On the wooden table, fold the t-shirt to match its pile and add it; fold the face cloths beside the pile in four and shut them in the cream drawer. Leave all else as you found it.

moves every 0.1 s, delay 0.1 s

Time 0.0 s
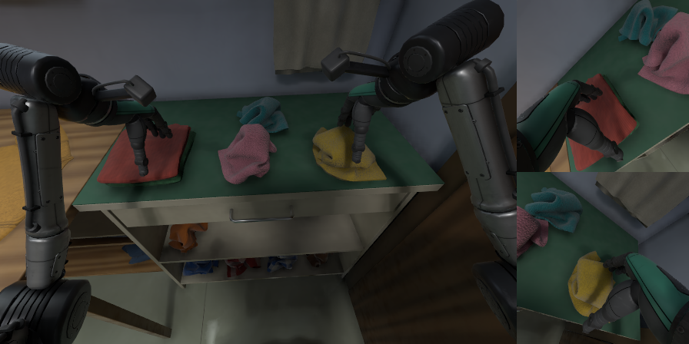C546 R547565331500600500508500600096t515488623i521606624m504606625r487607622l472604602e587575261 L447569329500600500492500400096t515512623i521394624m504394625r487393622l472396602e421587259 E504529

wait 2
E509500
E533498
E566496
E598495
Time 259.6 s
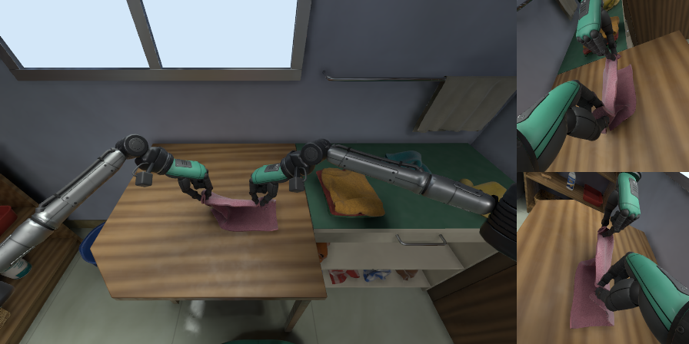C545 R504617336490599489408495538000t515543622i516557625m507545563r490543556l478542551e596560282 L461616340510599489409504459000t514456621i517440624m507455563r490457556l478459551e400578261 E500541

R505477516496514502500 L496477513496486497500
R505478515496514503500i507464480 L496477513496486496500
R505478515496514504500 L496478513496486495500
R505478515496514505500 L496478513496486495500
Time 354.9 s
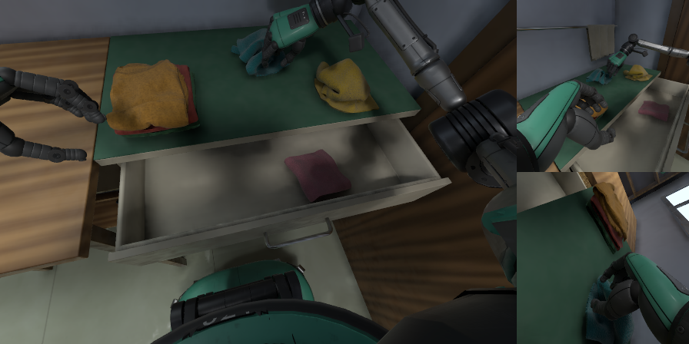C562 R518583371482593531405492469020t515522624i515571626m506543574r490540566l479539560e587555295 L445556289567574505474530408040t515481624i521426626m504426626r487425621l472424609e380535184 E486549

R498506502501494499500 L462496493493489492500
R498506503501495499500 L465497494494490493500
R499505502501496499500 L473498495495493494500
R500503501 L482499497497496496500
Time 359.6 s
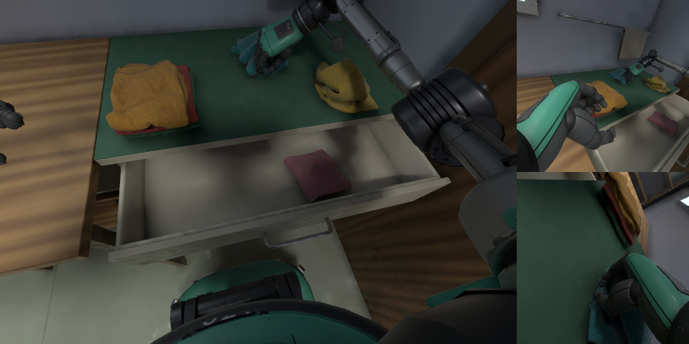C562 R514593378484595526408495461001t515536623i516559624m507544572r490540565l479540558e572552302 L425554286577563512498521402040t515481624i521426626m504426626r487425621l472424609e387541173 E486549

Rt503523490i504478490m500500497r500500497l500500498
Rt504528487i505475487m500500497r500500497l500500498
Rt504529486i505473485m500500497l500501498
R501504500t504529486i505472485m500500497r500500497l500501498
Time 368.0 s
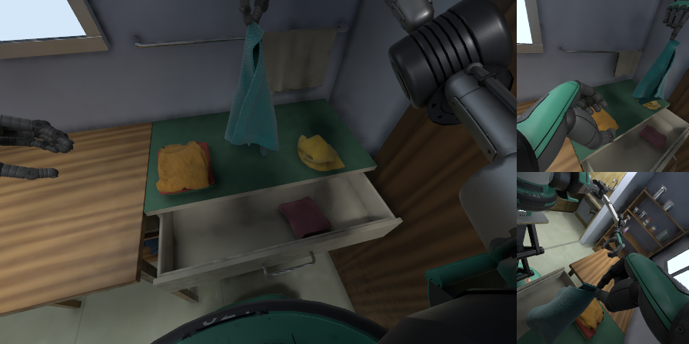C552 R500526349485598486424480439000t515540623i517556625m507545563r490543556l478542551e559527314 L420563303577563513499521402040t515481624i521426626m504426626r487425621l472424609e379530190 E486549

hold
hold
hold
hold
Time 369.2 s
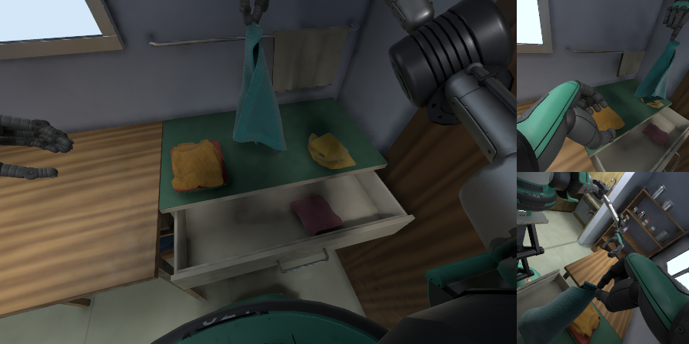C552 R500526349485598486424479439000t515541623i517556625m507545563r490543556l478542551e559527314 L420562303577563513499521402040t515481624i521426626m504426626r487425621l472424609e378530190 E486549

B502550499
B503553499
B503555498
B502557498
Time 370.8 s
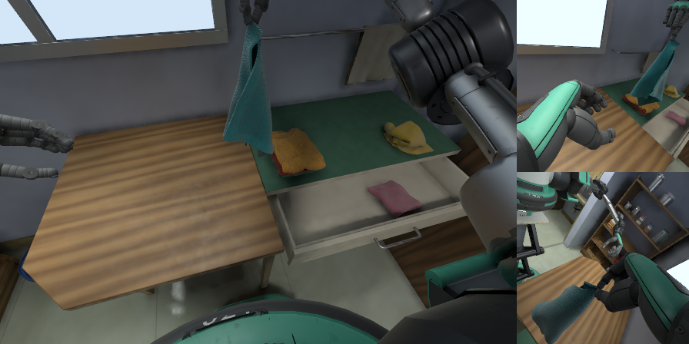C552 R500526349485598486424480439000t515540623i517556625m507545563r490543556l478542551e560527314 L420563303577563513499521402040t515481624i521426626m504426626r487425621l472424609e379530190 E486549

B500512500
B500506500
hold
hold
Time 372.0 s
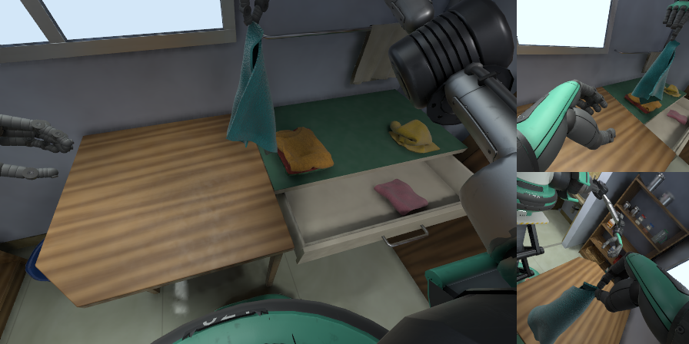C552 R500526349485598486424480439000t515540623i517556625m507545563r490543556l478542551e559527314 L420563303577563513499521402040t515481624i521426626m504426626r487425621l472424609e379530190 E486549

E507496
E527486
E549475
E558470
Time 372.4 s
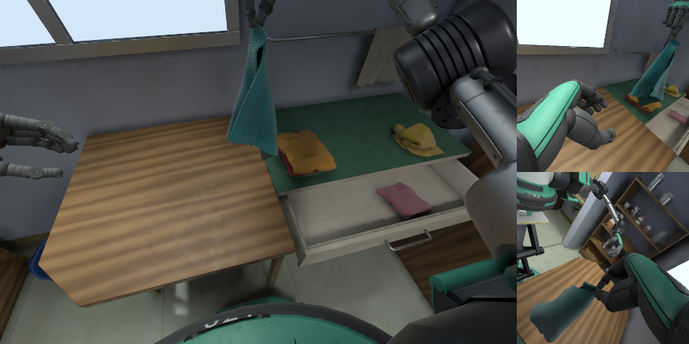C551 R504526349484598487422480441000t515540623i517556625m507545563r490543556l478542551e562528311 L423563305577563510496521402040t515481624i521426626m504426626r487425621l472424609e378530193 E488548

E545476
hold
hold
hold
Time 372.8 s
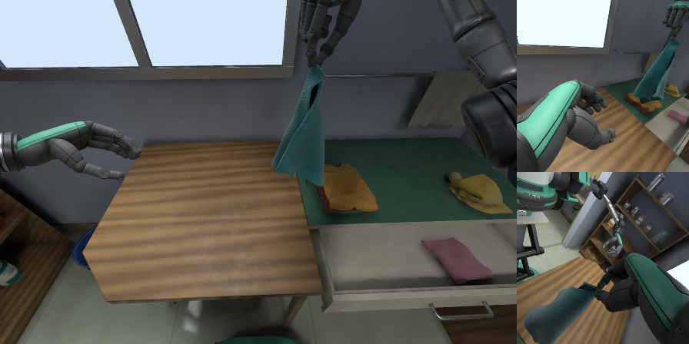C545 R527529345482598490412480457000t515540623i517556625m507545563r490543556l478542551e577530297 L439565317578563495477521405040t515481624i521426626m504426626r487425621l472424609e374533217 E499542

hold
hold
hold
hold
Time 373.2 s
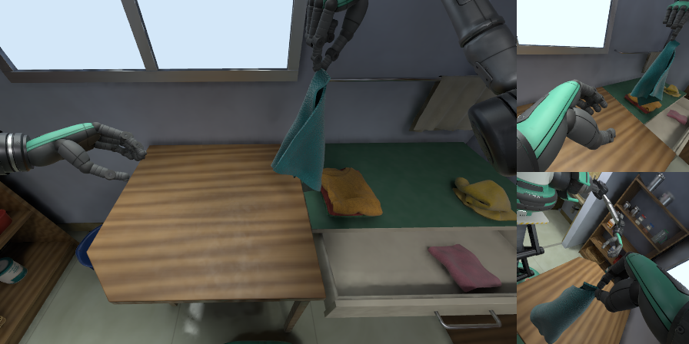C544 R530529344482598490411480459000t515540623i517556625m507545563r490543556l478542551e579530295 L441566318578563494475521405040t515481624i521426626m504426626r487425621l472424609e373533219 E500541

hold
hold
Lt500502500i500497500m500501499
Lt500510502i499488502m501514491r501508497l501502500
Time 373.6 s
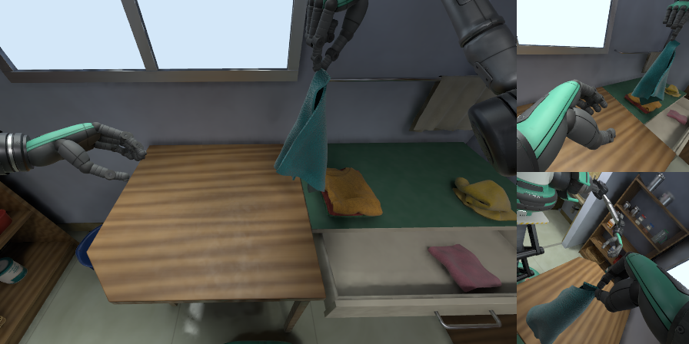C544 R530529344482598490411480459000t515540623i517556625m507545563r490543556l478542551e579530295 L441566319578563494475521405040t515481624i521426626m504426626r487425621l472424609e373533219 E500541

Lt500521501i497479500m501528473r501523484l503518495
Lt500525500i495478499m502528462r503535460l506534478
Lt500522497i495480496m501514464r502525453l506534457
Li498488497m501504476r502510464l502518460
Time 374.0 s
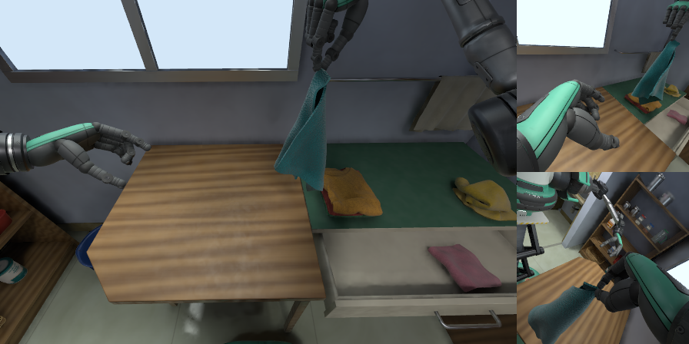C544 R530529344482598490411480459000t515540623i517556625m507545563r490543556l478542551e579530295 L441566318578563494475521405055t515499626i518406627m505453600r488450604l476443603e373533219 E500541

Li499495498r500500483l501503474
Lm500501494l501500493
Lr500500498l501500498
Lr500500499l501500498
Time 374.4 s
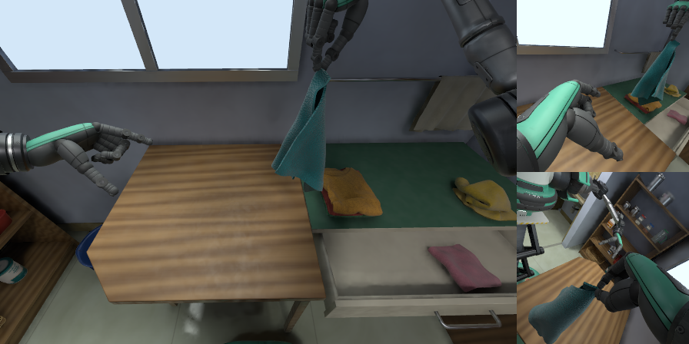C544 R530529344482598490411480459000t515540623i517556625m507545563r490543556l478542551e579530295 L441566318578563494475521405072t515512623i515395624m506457576r490460567l479461562e373533219 E500541

Ll500499497
Ll500500499
Ll500500499
hold
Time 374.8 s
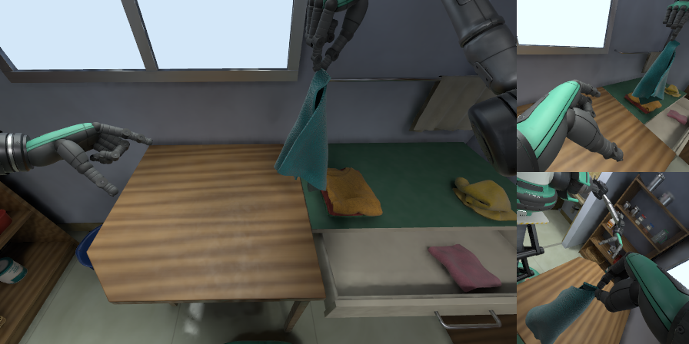C544 R530529344482598490411480459000t515540623i517556625m507545563r490543556l478542551e579530295 L441566319578563494475521405072t515512623i515395623m506457574r490460566l479461560e373533219 E500541

hold
hold
hold
hold
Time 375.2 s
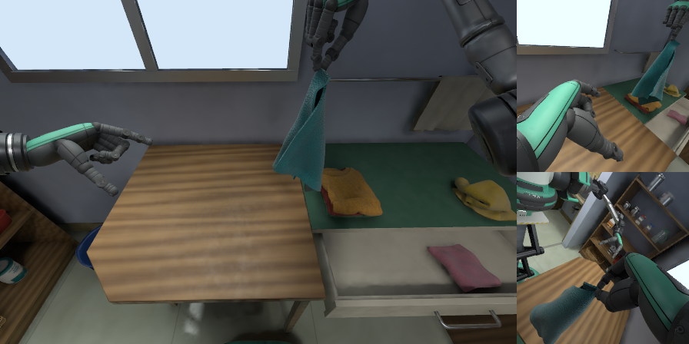C544 R530529344482598490411480459000t515540623i517556625m507545563r490543556l478542551e579530295 L441566319578563494475521405072t515512623i515395623m506457574r490460566l479461560e373533219 E500541

hold
hold
hold
hold
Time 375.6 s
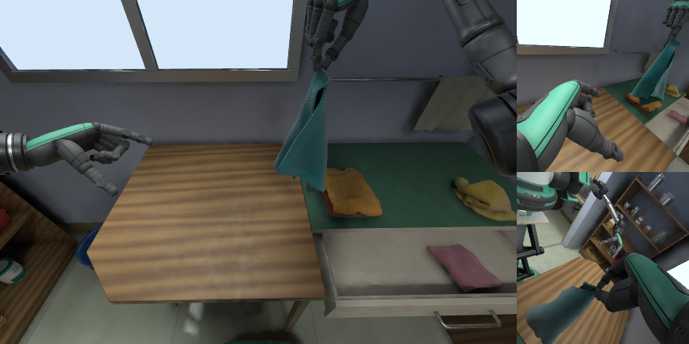C544 R530529344482598490411480459000t515540623i517556625m507545563r490543556l478542551e579530295 L441566319578563494475521405072t515512623i515395623m506457574r490460566l479461560e373533219 E500541

hold
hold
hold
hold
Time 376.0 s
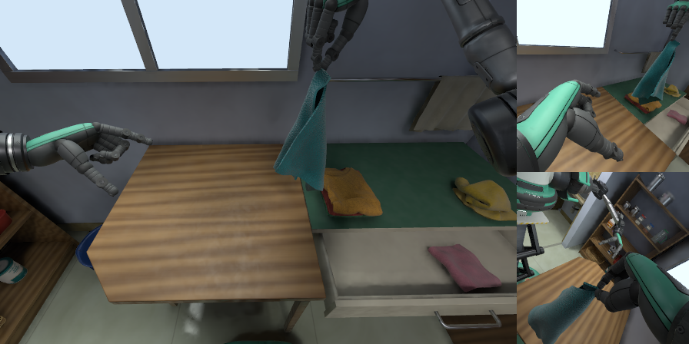C544 R530529344482598490411480459000t515540623i517556625m507545563r490543556l478542551e579530295 L441566319578563494475521405072t515512623i515395623m506457574r490460566l479461560e373533219 E500541

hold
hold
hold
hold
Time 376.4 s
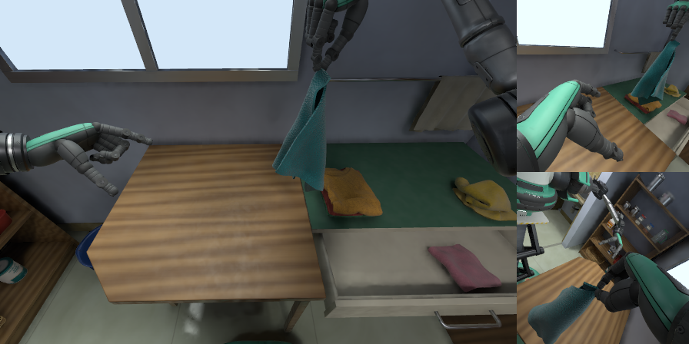C544 R530529344482598490411480459000t515540623i517556625m507545563r490543556l478542551e579530295 L441566318578563494475521405072t515512623i515395623m506457574r490460566l479461560e373533219 E500541

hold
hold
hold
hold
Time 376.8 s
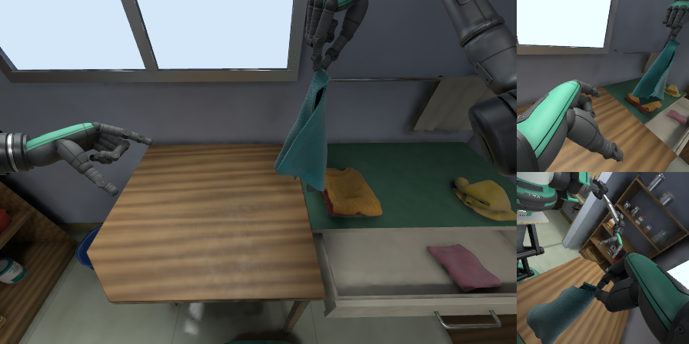C544 R530529344482598490411480459000t515540623i517556625m507545563r490543556l478542551e579530295 L441566318578563494475521405072t515512623i515395623m506457574r490460566l479461560e373533219 E500541

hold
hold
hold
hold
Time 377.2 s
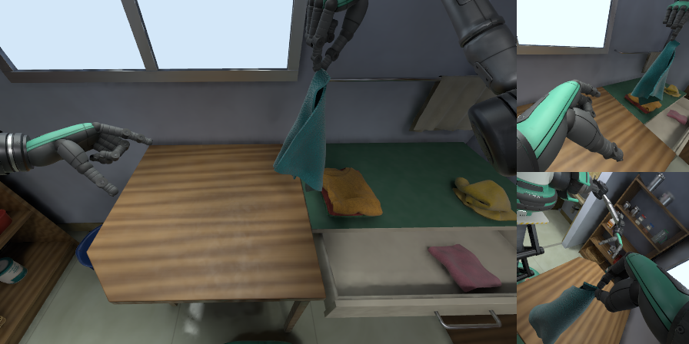C544 R530529344482598490411480459000t515540623i517556625m507545563r490543556l478542551e579530295 L441566318578563494475521405072t515512623i515395623m506457574r490460566l479461560e373533219 E500541

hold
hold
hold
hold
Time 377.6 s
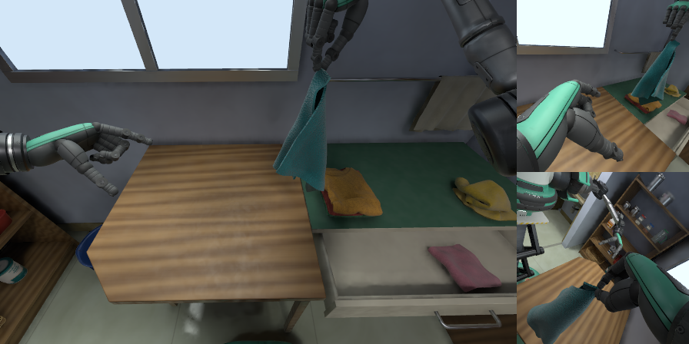C544 R530529344482598490411480459000t515540623i517556625m507545563r490543556l478542551e579530295 L441566318578563494475521405072t515512623i515395623m506457574r490460566l479461560e373533219 E500541

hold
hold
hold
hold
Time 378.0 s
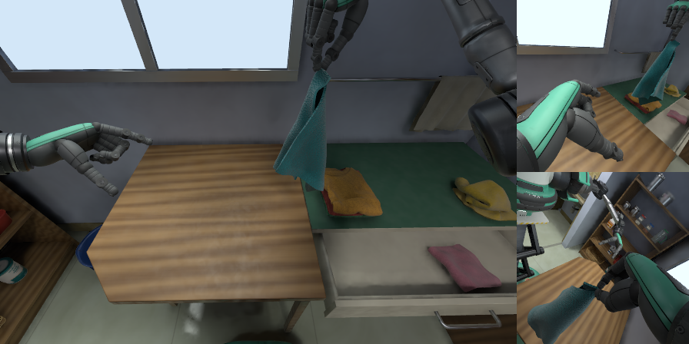C544 R530529344482598490411480459000t515540623i517556625m507545563r490543556l478542551e579530295 L441566318578563494475521405072t515512623i515395623m506457574r490460566l479461560e373533219 E500541

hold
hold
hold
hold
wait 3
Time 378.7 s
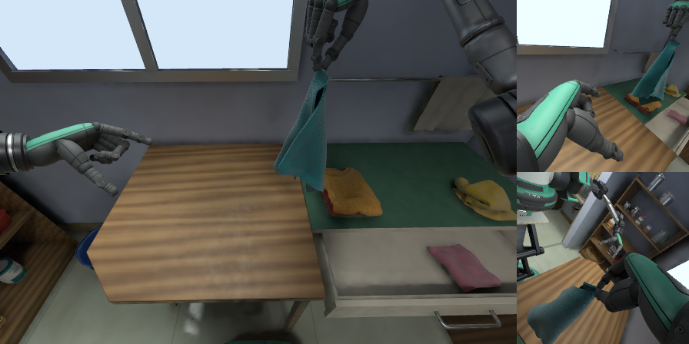C544 R530529344482598490411480459000t515540623i517556625m507545563r490543556l478542551e579530295 L441566319578563494475521405072t515512623i515395623m506457574r490460566l479461560e373533219 E500541

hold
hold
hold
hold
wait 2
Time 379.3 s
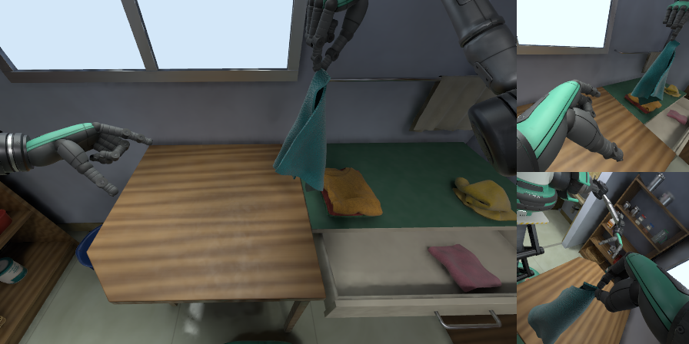C544 R530529344482598490411480459000t515540623i517556625m507545563r490543556l478542551e579530295 L441566319578563494475521405072t515512623i515395623m506457574r490460566l479461560e373533219 E500541

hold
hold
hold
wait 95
L508501502499500499500t500497501i500502501
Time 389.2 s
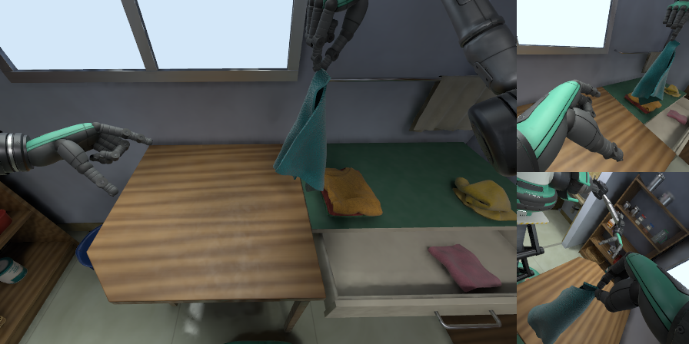C544 R530529344482598490411480459000t515540623i517556625m507545563r490543556l478542551e579530295 L441566318578563494475521405072t515512623i515395623m506457574r490460566l479461560e373533219 E500541

L516503505498500497500t500492502i500507502
L523504507497500495500t500490503i500511503r500500499
L528505508496499495500t500496501i500506501r500500499
L530506508496499495500t500496500i500505500r500499500
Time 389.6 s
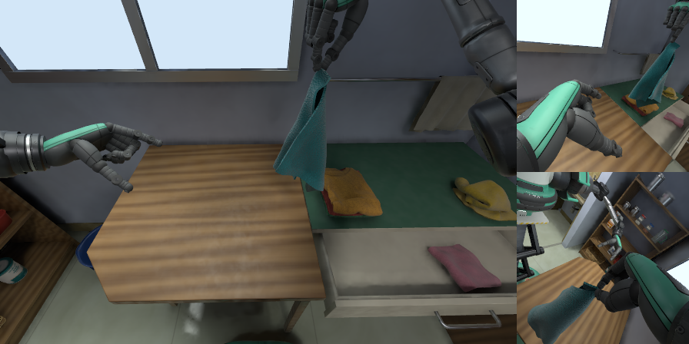C544 R530529344482598490411480459000t515540623i517556625m507545563r490543556l478542551e579530295 L447567320580559492476519405062t515506625i515401625m506457574r490460566l479461560e373534224 E500541

L530505508496499494500t500496499i500505499r500500501
L530505508496499494500t500491499i500504499
L530506508496499494500t500491500i500506500
L530506507496499494500t500489500i500506500
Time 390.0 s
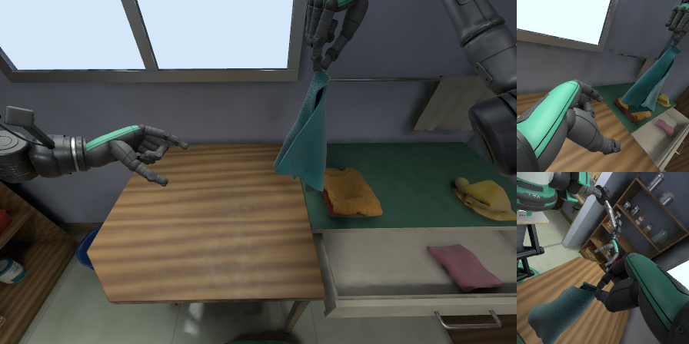C544 R530529344482598490411480459000t515540623i517556625m507545563r490543556l478542551e579530295 L461569324585552489478515404052t515499625i515409625m506457574r490460566l479461559e374536233 E500541

L530506507496499494500t500494500i500509500
L530506507496499495500t500491500i500511500
L530506506496499495500t500491500i500506500
L531506506496499495500t500497500i500505500
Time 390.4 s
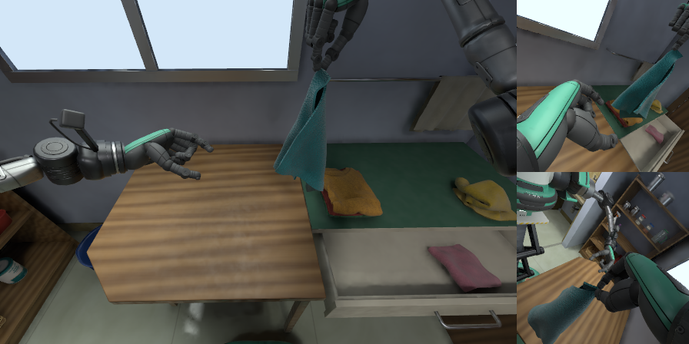C544 R530529344482598490411480459000t515540623i517556625m507545563r490543556l478542551e579530295 L474571327589543487480511403037t515489625i515418625m506457574r490460567l479461559e376539244 E500541

L530507506496498496500t500498500i500505500e509515521
L530507506496497496500t500498500
L530506506497497496500t500497500i500504500
L530505506497498496500t500495500i499503500
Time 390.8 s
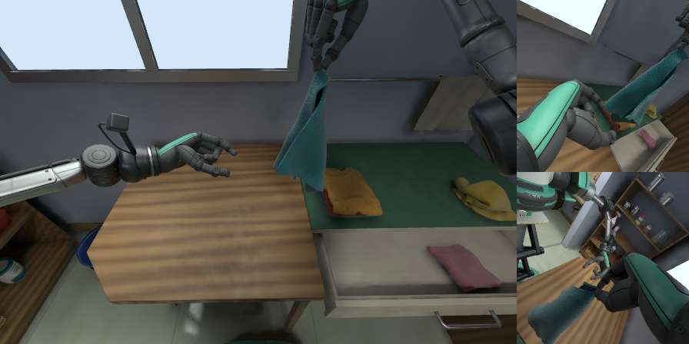C544 R530529344482598490411480459000t515540623i517556625m507545563r490543556l478542551e579530295 L487574330592536486483505402028t515484625i515425625m506457574r490460567l479461559e380545254 E500541

L530507505497498496500t500495500i499504500
L530508504497497496500t500498500i500501500
L530508503497497496500t500490498i501510498m500499499r500500498l500500499
L530508500t500498500i500502500m500499501r500500499l500499500
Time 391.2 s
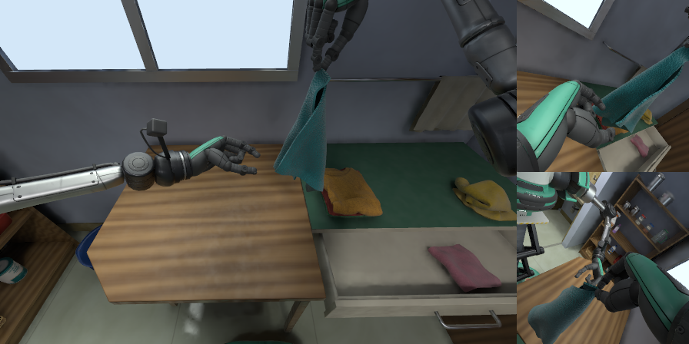C544 R530529344482598490411480459000t515540623i517556625m507545563r490543556l478542551e579530295 L501577332595530488486502401022t515479625i515428625m506457574r490460567l479461559e386546264 E500541

L529508498t501492499i501507499m500499500
L524506497t500503501i499497501m500500501r500500501l500500501
L517505497
L509503498
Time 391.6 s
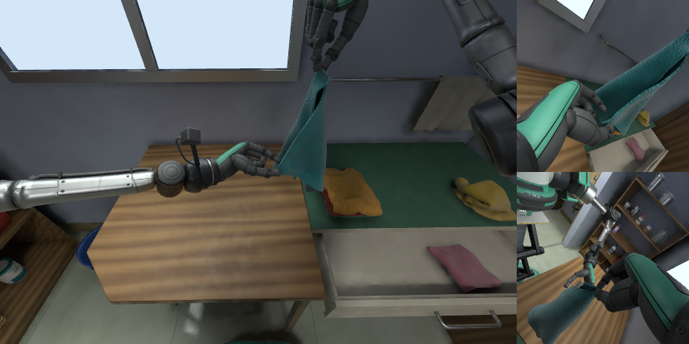C544 R530529344482598490411480459000t515540623i517556625m507545563r490543556l478542551e579530295 L513580332595528488488500401013t515473624i516433625m506456574r490460566l478461559e393546274 E500541

Li500499500
hold
hold
hold
hold
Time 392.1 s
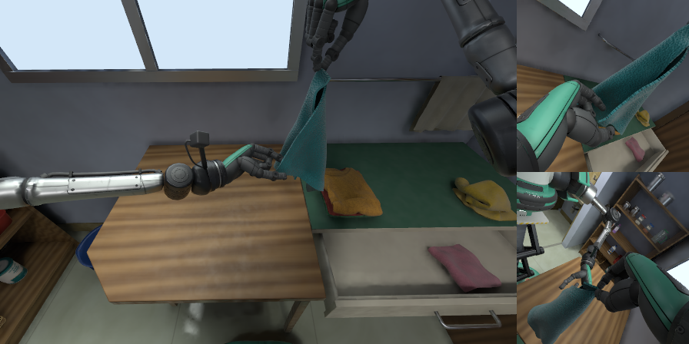C544 R530529344482598490411480459000t515540623i517556625m507545563r490543556l478542551e579530295 L515581331595528489488501401019t515477625i515430625m506456574r490460566l478461560e395545276 E500541

L500499499
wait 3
Lt500493499i500505500
Li500510500
Lt500494500i500504500
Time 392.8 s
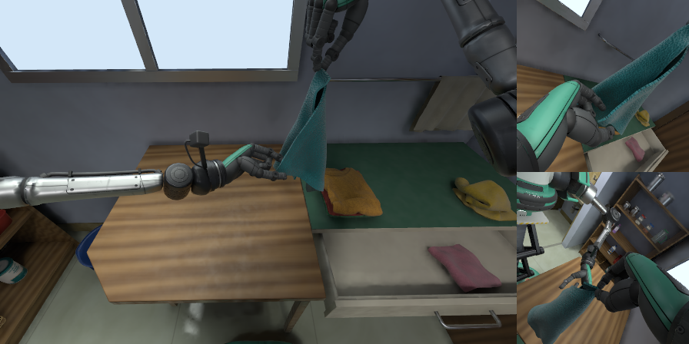C544 R530529344482598490411480459000t515540623i517556625m507545563r490543556l478542551e579530295 L515581331595528489488501401017t515476625i515431625m506456574r490460566l478461560e395545276 E500541

Lt500496500i500505500
Lt500497500i500503500
Lt500498499i500503499
Lt501487496i502513495m500500498r500499498l501500498
